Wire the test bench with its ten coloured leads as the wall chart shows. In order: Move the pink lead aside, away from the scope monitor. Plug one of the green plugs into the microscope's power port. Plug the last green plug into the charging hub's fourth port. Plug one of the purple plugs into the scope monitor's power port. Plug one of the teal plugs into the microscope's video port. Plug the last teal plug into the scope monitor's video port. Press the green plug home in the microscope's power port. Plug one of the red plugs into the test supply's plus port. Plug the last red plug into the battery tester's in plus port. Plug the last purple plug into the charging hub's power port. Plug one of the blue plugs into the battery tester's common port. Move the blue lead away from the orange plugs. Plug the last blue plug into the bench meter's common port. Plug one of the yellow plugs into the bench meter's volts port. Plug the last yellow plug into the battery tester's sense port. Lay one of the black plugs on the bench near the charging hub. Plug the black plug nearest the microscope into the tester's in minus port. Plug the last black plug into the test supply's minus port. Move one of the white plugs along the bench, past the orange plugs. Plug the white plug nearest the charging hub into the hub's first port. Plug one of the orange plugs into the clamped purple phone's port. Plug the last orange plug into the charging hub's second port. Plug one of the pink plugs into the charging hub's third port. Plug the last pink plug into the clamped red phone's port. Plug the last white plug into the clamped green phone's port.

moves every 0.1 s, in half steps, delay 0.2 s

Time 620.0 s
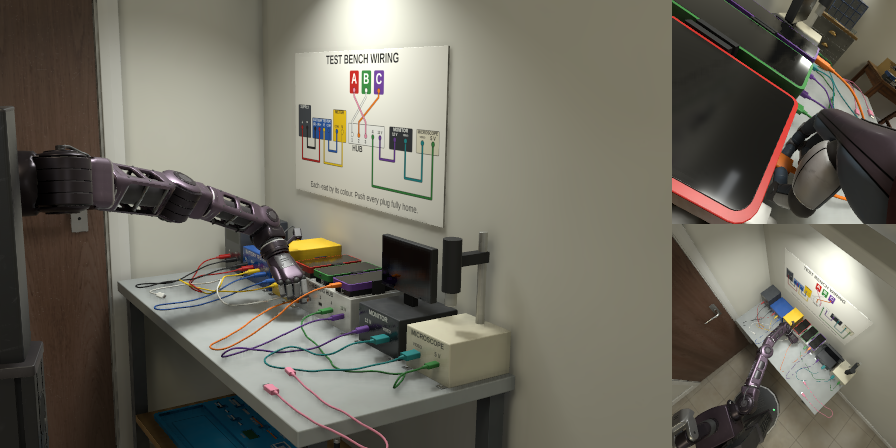C511 R482624661516598507547498412004t514527590i515550591m506538552r491536547l481536543e423560629

R502496498502502500500t506522487i505480485e515496495
Rt506523486i505480485e510498496
hold
hold
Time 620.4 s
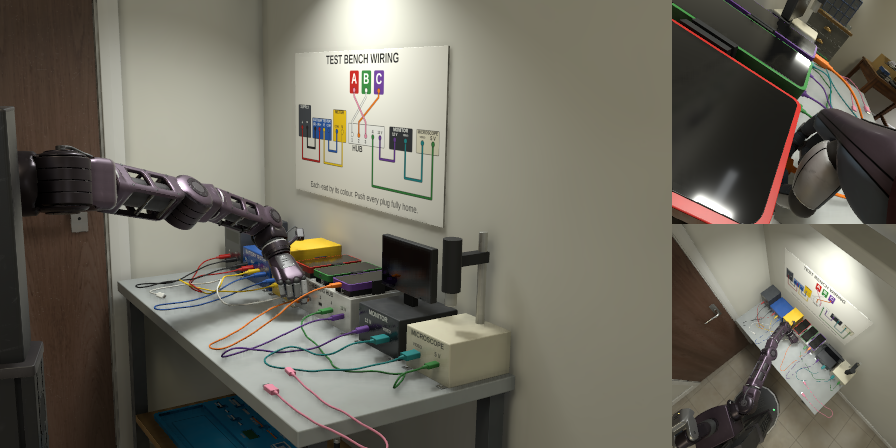C511 R483624662516598506544498410004t514527590i515549591m506538552r491536547l481536543e428561626

hold
hold
R499500494505494503500
R494500491509488507500
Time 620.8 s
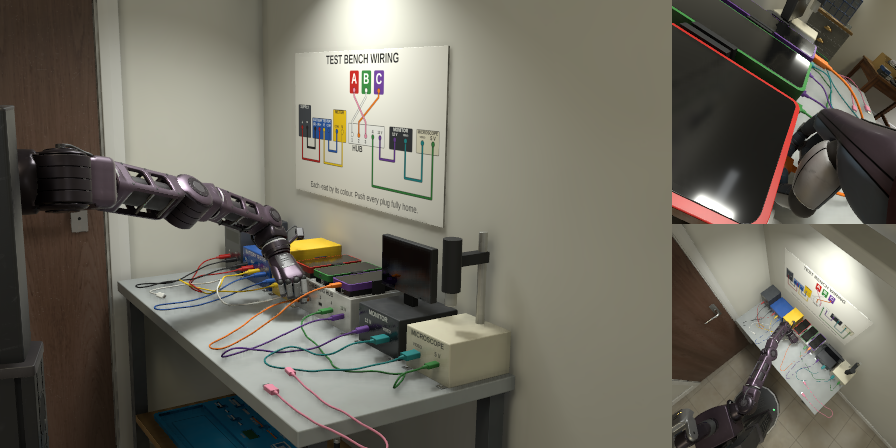C511 R483624662517598507544499410003t514527590i515549591m506538552r491536547l481536543e428561626

R490496488511486506500
R492496489513492508500
R497496492511498506500
R502496498502500500500
